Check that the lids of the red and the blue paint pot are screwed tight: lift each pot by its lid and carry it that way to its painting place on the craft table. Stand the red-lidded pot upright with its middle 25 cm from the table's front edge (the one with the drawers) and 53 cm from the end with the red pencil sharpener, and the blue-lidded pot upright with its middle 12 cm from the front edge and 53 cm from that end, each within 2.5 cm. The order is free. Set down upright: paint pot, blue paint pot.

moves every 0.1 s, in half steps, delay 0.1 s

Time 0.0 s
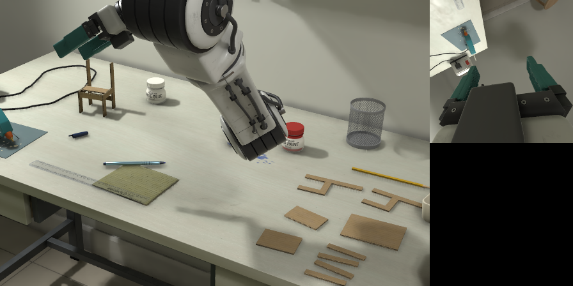C528 R432624579418557502472463411094e520633518

hold
R512504501502496497500
R532510505506492492500
R557518512510486487500
R577526515515478481500
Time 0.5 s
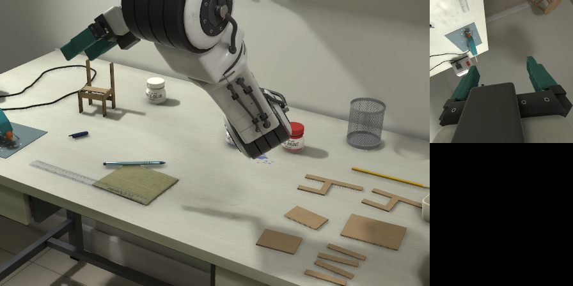C528 R441627581422562499477470408094e523631519

R592532516520472475500
R600534518522468472500
R605536521523464467500e543462513
R606538520524462466500
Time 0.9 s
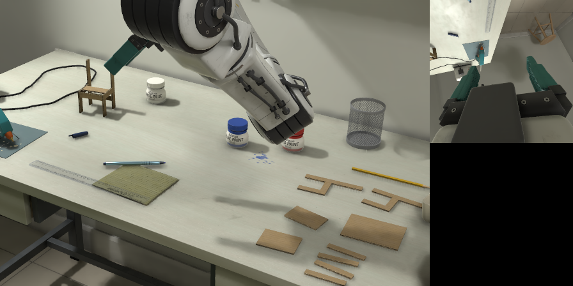C528 R462635585438578493496489401094e532624521

R605536521527462465500
R607536523527462465500
R606536524527460463500e553448501
R606536524527460463500e555446497
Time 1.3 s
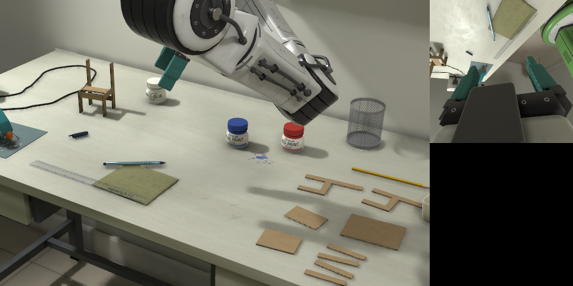C528 R485643589462593496525506403094e542614522

R607534525528460464500
R606534527528460464500
R603534527528460464500
R603534527528460464480
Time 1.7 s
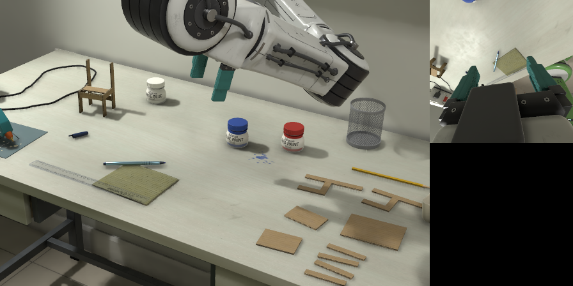C528 R505650594485599506551514415094e552606518

R605534528528460464500e535486469
R603534530527460465500e531494463
R601536530526462467500e530496462
R601536530526464467500e528498461
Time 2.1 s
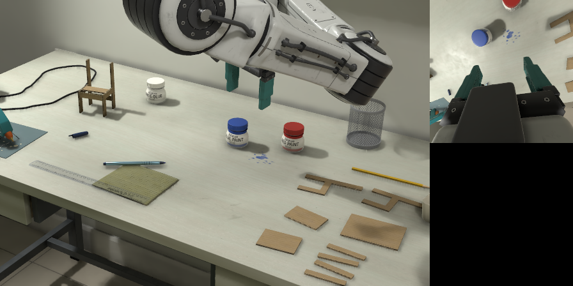C528 R527658600505597525577512437074e559604511

R595538531525468468500e524502463
R589540532522470472500e517506468
R573540529517474478500e510510475
R554540525514480483500
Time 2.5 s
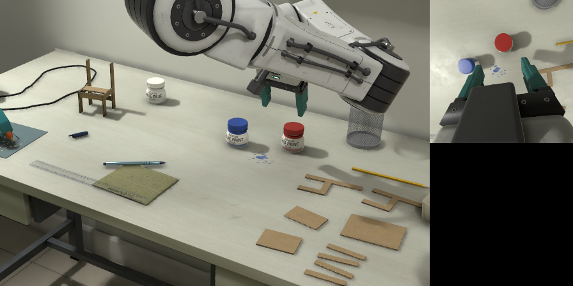C528 R548667607518589543591502459074e563605504

R530530516510488490500
R512512507505496497500
hold
hold
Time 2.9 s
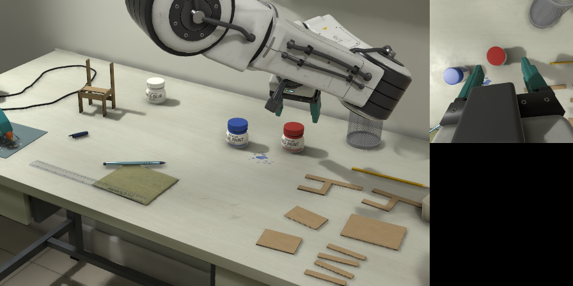C528 R551670609519587546593500462074e563606503

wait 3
R497500500
hold
hold
R499502502
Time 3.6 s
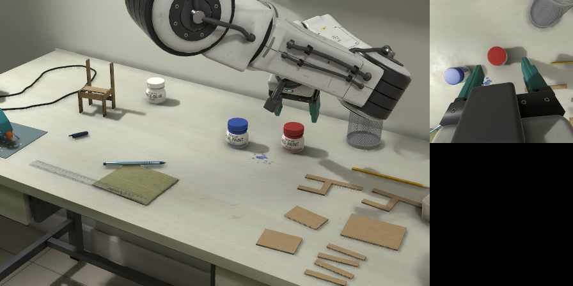C528 R550670609519587546592500462074e563606503

R495518513
R490536525
R494548531
R502548530500500500460
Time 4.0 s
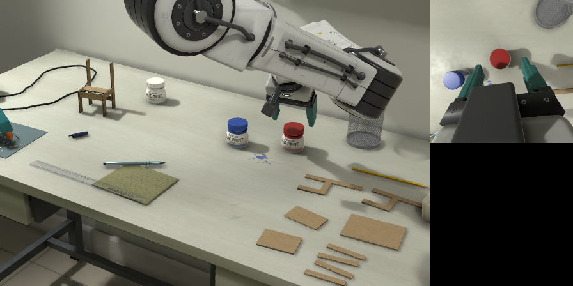C528 R549678614519587546592500462074e559608508

R506538525500500500460
R505526516501500498460
R504514508501500498460
R502504501500500500460
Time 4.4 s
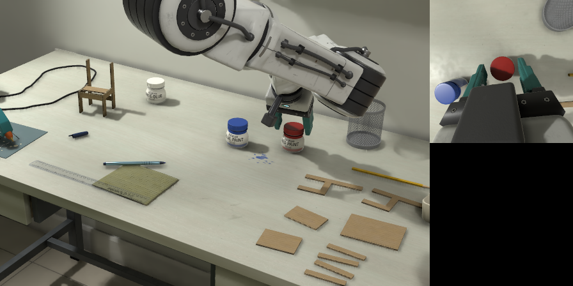C528 R550683617520586546592500462048e555609512

R500498500500500500460
R498498499500500500460
R498498499500500500490
R500500500500500500490
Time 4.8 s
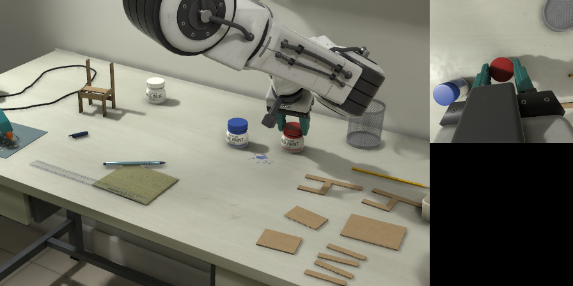C528 R550683617519587546592500462045e555609512

R500500500500500500490
hold
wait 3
R497480498
R495462493
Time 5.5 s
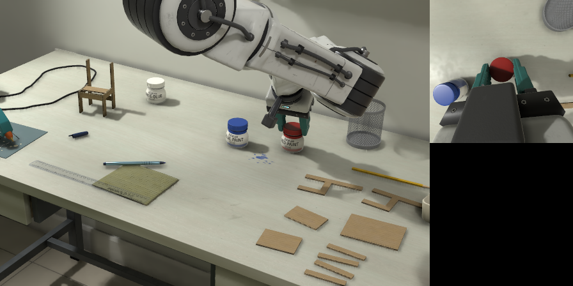C528 R550681617519587546592500462045e556609512

R488446480e522490479
R478444470
R482464478
R493486492
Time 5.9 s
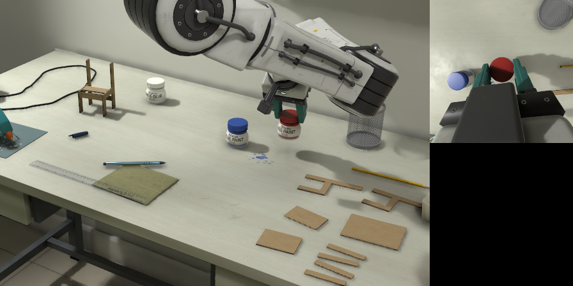C528 R546672613519587546592500462045e560607508

hold
hold
hold
hold
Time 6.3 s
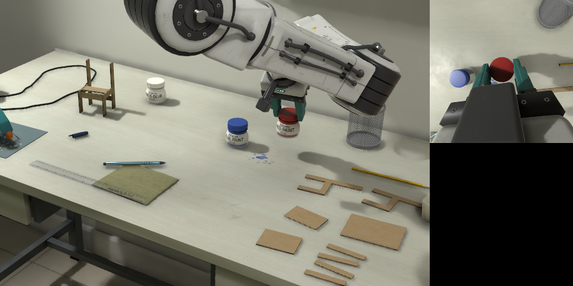C528 R546672613519587546592500462045e560607508

R485488480500498500500
R468478460500496500500
R451478439500492500500
R441486426500490500500e518514448
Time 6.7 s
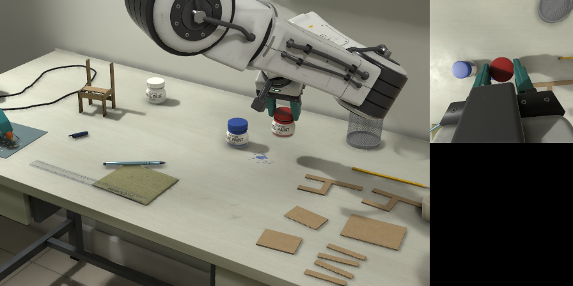C528 R540669605518586547594500465045e563607502

R434498415500490500500e513522444
R434510415500490500500e508524448
R439522422499490502500e503524454
R445530431499490502500e498526460
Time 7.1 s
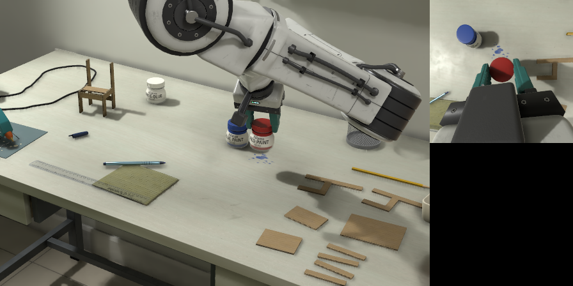C528 R527670588514586549596500472045e565612491

R455540444500492500500
R466542459500494500500
R480542474
R488538486
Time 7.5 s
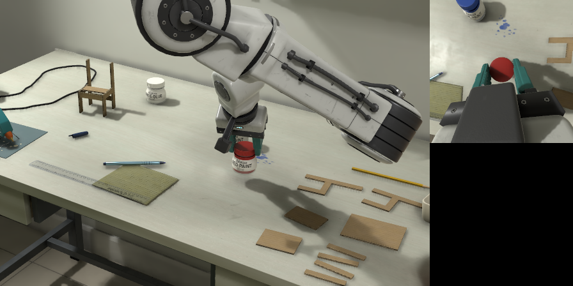C528 R519679579512586549597500476045e564616485

R493528492
R498518496500500500529
R501510498
R500502500
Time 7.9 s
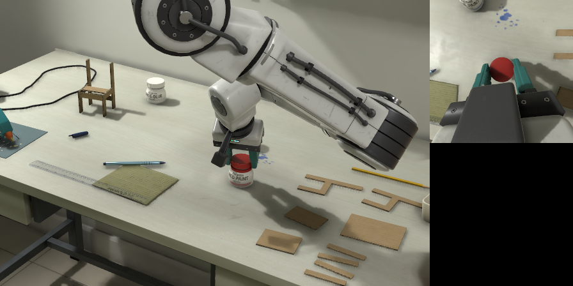C528 R519683578512586549597500476046e563618485

hold
hold
hold
hold
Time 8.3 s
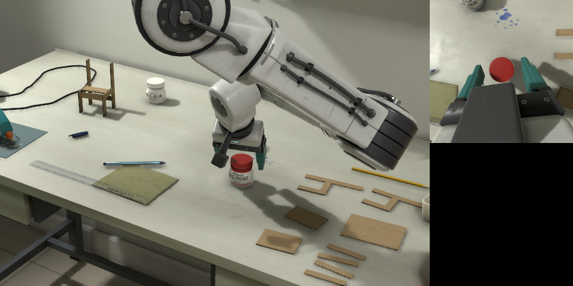C528 R519684578512586549597500476074e563618485

hold
R499480504e502496504
R500460513498498499500e505488514
R497448536
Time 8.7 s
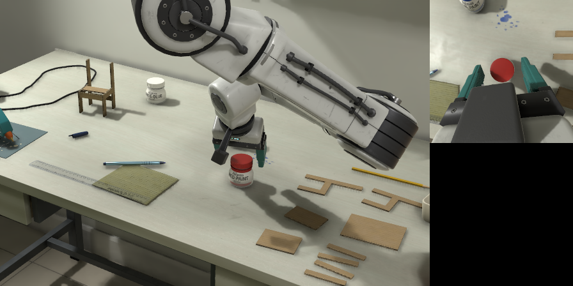C528 R519679579512586549597500477074e563617486

R495448562497496500500
R490456584499494502500
R490468597499494502500e477476581
R491480599497494500500e469480582
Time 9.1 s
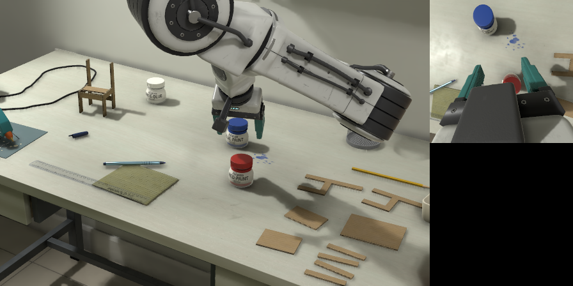C528 R517670596510587548598500480074e561611501

R492492595e465482577
R494504579500496500500e468486561
R498512562e471494543
R501510534
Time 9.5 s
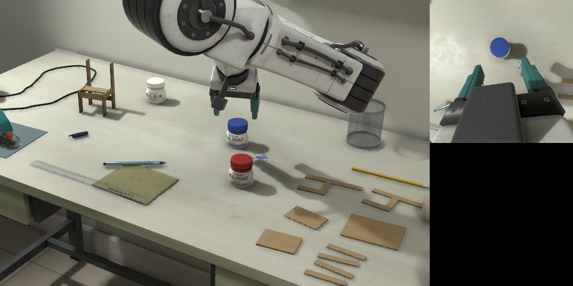C528 R516671613508588547599500483074e554608515

hold
hold
hold
R500500500
hold
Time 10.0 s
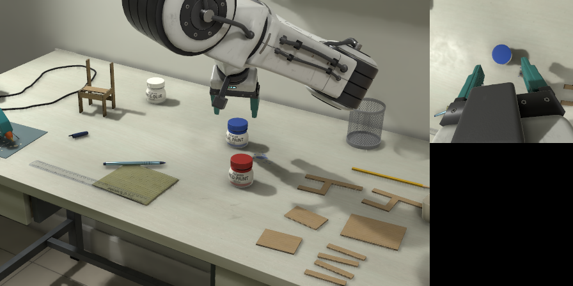C528 R516671614508588547599500483074e553608516

R501510506
R504528518
R505542526
R506544528
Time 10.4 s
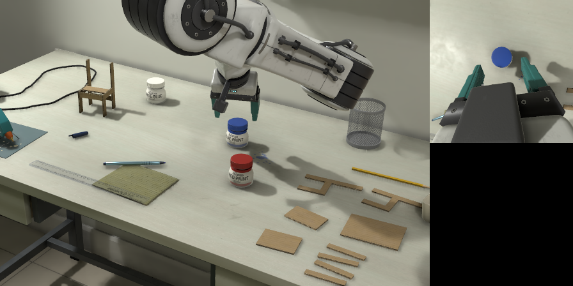C528 R517678618508588547599500483074e550609518

R506538525500500500460
R504530518500500500460
R501518511500500500460
hold
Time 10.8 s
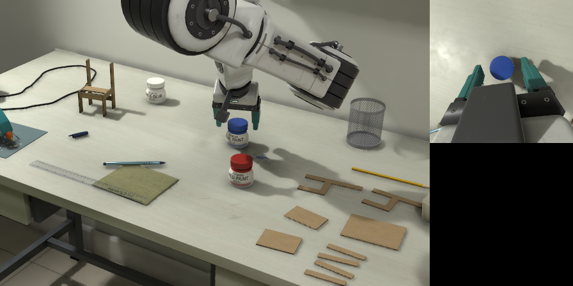C528 R518683622508588547599500483074e546611521

R500500500
R498500499500500500460
R500500500500500500460
R500500500500500500460
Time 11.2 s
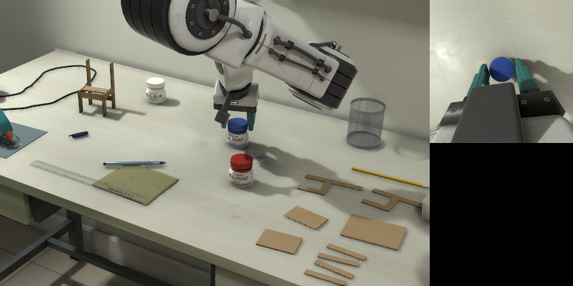C528 R518683622508588547598500483046e546611521

R500498500500500500490
R500498500500500500490
R500498500500500500490
hold
R498490499
R497472498
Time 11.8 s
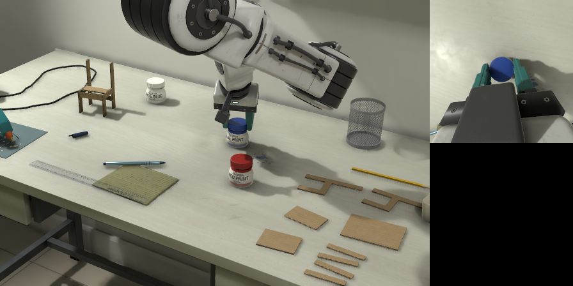C528 R518682622508588547599500483045e547610521

R490456487
R480444474e522490484
R478452473
R488474486
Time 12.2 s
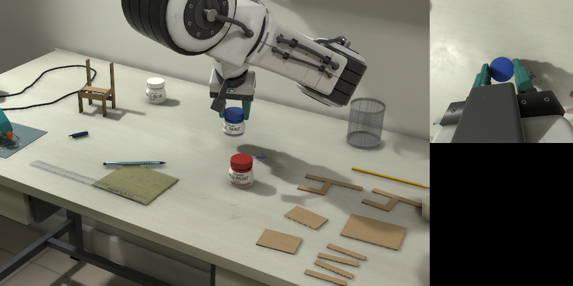C528 R514673618508588547599500483045e550608519

R498494496500500500500
hold
hold
R482490481
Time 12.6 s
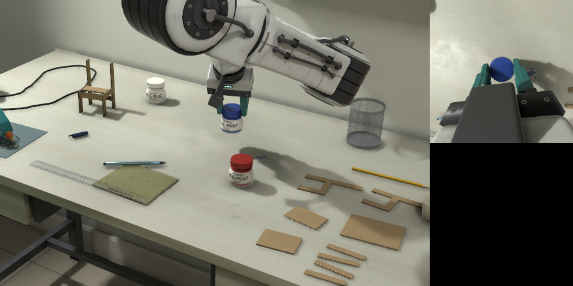C528 R514672617508588547598500483045e551608519

R465480460500498500500
R456478433
R455484414e521516460
R458492401500498500500e521522450
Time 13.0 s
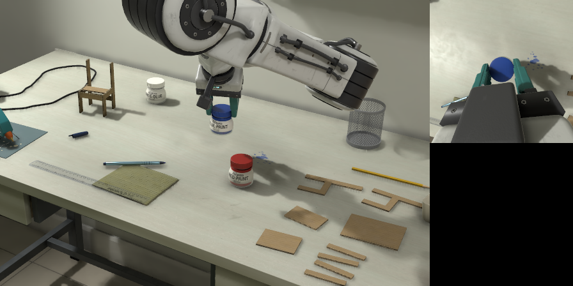C528 R504668602508588547599500484045e554609513

R464496396e523520447
R473502392e523520442
R479508390e522520439
R488514389498498499500e523518432
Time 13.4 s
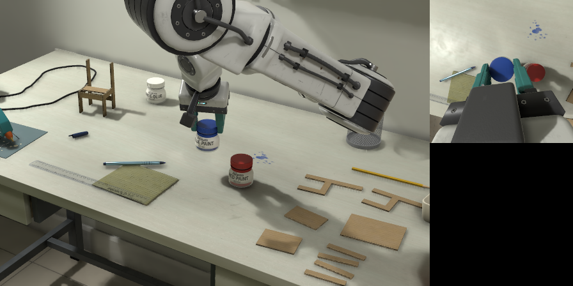C528 R499669579507587548599500485045e559614501

R495520389e524516427
R500524399499498502500e524510427
R507528409e521504430
R512532426e518500438
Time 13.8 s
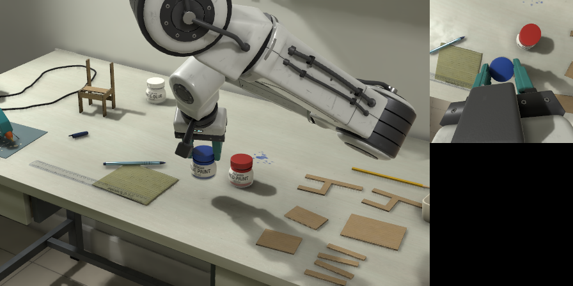C528 R499674558506588548599500486045e564616485

R514534443e512500449
R512536461e507500462
R511534476e503502474
R507528488
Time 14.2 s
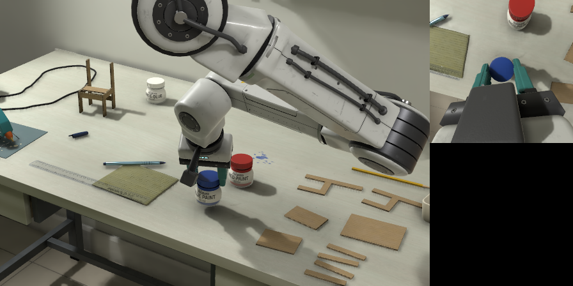C528 R502681551506588548599500486045e566616476

R504520495500500500529
R500510500
hold
hold
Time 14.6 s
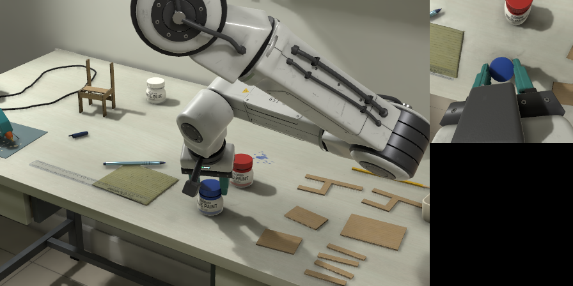C528 R502684551506588548599500486049e566617475

hold
hold
hold
hold
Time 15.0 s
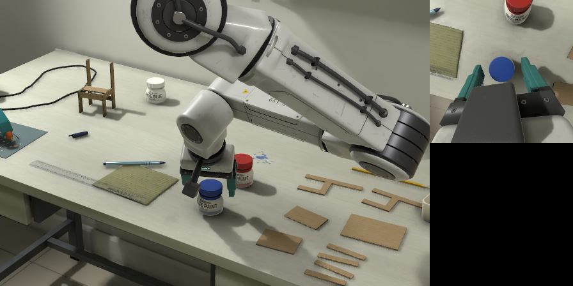C528 R502684551506588548599500486074e566617475

hold
hold
R499474492
R498448483
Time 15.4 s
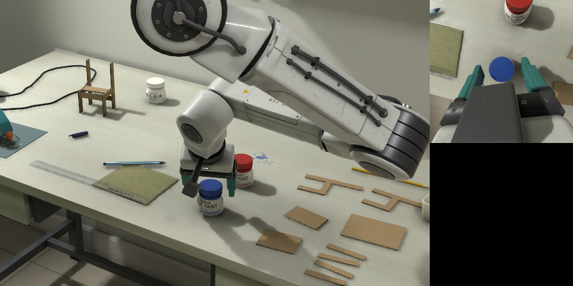C528 R502682550506588547599500486074e566616475

R498426473e515478491
R496414469e516478492
R495416468e514478498
R497430475e512480501
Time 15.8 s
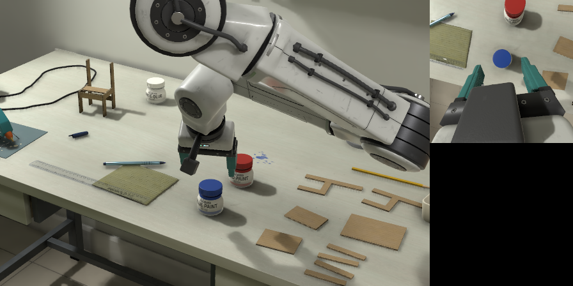C528 R501665544506588548599500486074e570611474

R498460486e504490501
hold
R500498500
hold
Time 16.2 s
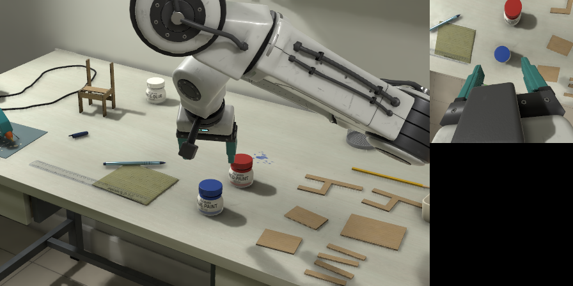C528 R501660542506588547599500486074e570610474

hold
hold
hold
hold
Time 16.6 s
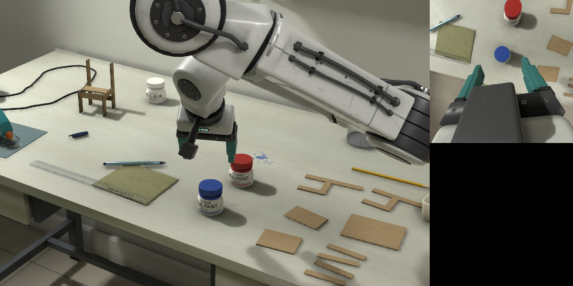C528 R501660542506588548599500486074e570610474

hold
hold
hold
hold
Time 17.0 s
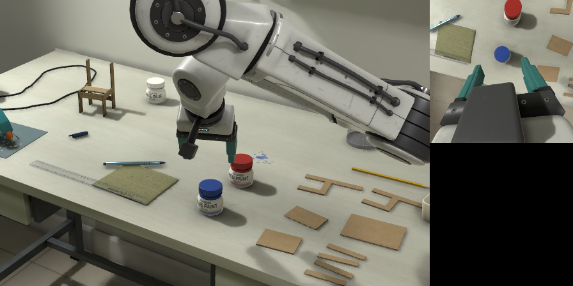C528 R501660542506588548599500486074e570610474

done
